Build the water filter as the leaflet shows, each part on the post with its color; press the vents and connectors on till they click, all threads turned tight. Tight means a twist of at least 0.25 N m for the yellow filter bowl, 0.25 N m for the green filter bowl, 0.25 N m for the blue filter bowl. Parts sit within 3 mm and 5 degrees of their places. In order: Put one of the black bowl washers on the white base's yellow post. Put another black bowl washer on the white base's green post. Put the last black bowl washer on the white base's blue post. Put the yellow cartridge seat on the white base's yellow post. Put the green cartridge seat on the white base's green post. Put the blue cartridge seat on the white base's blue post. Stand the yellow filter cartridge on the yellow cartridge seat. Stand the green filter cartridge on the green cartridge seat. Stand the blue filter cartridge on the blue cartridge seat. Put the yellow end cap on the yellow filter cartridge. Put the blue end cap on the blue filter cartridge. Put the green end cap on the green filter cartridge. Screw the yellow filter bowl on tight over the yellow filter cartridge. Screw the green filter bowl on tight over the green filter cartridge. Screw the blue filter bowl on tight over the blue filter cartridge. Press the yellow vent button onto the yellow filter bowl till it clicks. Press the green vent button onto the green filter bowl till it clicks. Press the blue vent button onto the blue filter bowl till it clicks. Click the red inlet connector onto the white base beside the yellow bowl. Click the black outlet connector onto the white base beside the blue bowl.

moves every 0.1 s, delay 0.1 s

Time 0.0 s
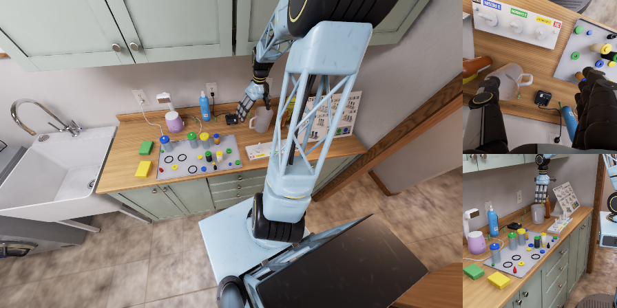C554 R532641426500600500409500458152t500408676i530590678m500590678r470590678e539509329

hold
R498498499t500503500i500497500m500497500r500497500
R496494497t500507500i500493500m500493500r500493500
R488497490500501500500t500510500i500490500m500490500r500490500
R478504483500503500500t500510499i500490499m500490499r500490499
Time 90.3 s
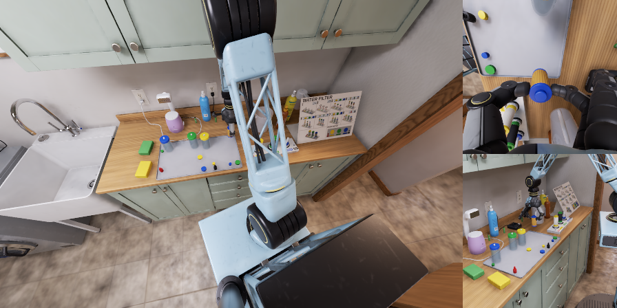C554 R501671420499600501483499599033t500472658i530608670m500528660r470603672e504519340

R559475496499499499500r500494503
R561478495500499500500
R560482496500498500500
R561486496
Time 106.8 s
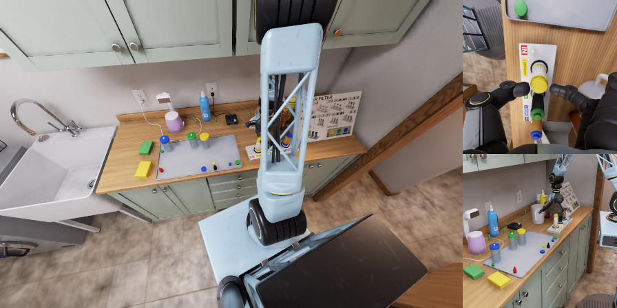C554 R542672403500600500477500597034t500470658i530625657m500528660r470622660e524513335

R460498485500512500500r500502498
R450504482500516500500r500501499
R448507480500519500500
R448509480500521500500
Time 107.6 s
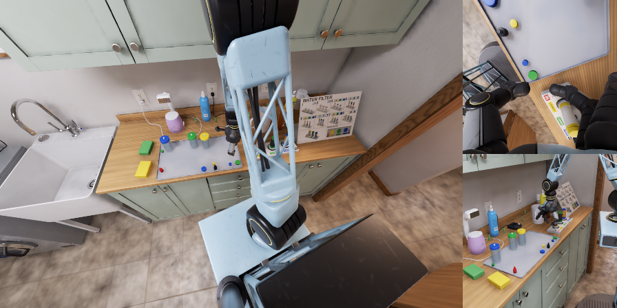C554 R502677387500600500530500595034t500470658i530625657m500528660r470625657e505511324

R448512480500524501500
R448513479500523501500e463509487
R446515478500522500500e460512485
R444517478500521500500e461514486
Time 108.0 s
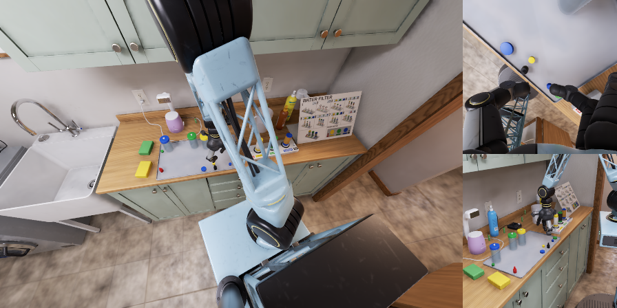C554 R479683377500600500562500579034t500470658i530625657m500528660r470625657e490514319

R450521480500518501500e463515491
R461523485500514501500e468516498
R478523492500508501500e479515507
R491519497
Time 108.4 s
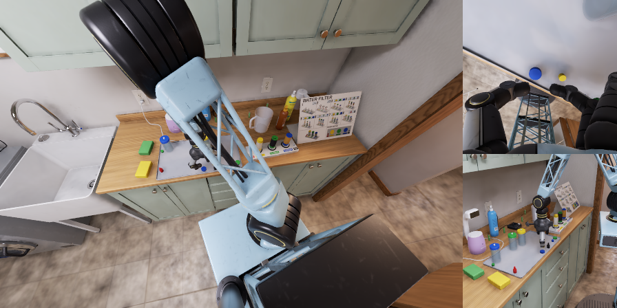C554 R459692369501600500579499561034t500470658i530625657m500528660r470625657e473521314

R499510499
hold
hold
hold
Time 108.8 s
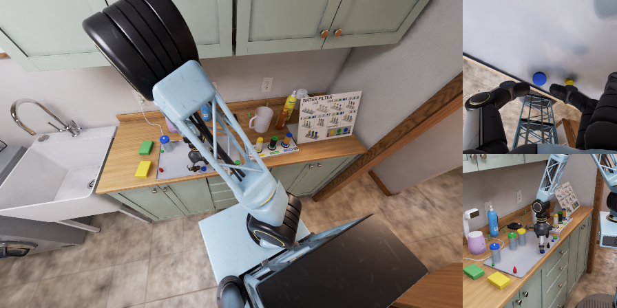C554 R458696369500600500580500560034t500470658i530625657m500528660r470625657e470524317

R501510500
R501519499
R500518500
R501512500
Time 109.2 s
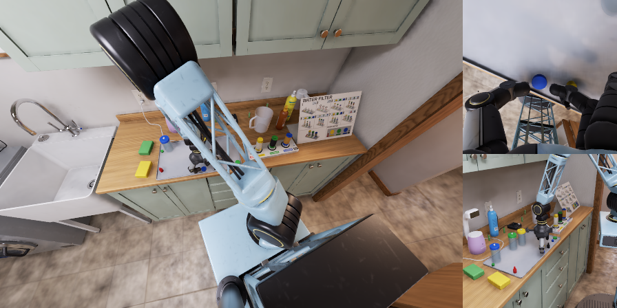C554 R458701368500600500580500560034t500470658i530625657m500528660r470625657e468527320

R501506500
hold
hold
hold
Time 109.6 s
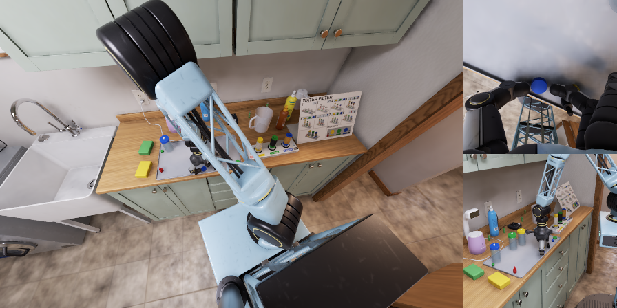C554 R458703369500600500580500560034t500470658i530625657m500528660r470625657e467529323

Rt500503500m500496500
R500499500t500507500m500493500
Rt500510500m500490500
Rt500510500m500489500
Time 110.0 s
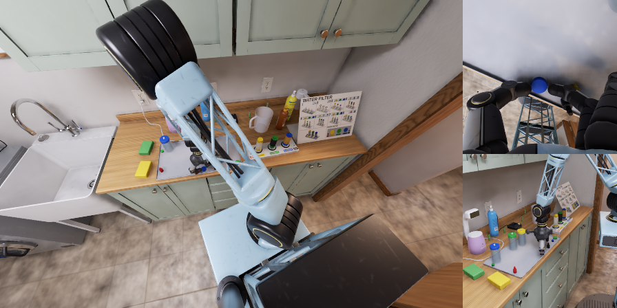C554 R458703369500600500580500560026t500474658i530625657m500523660r470625657e467528323

Rt500498500m500499499
Rt500499498i500497502m500495496r500498502
Rt500502496i500494506m500491494r500493506
Rt500504496i500493506m500491495r500493506
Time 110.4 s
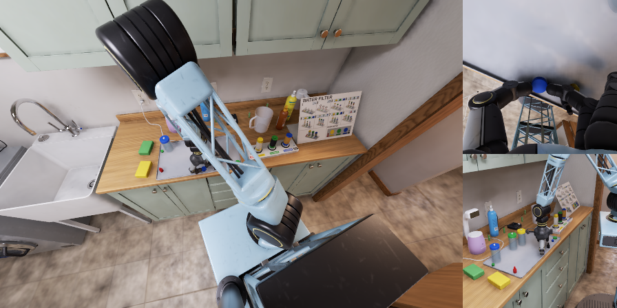C554 R458703369500600500580500560024t500474658i530623659m500521660r470624658e467528323

Rt500505497i500492506m500492497r500492506
R500499500t500507497i500492506m500491496r500492506
R500498500i500492506r500492506
R500497500i500492505r500492505
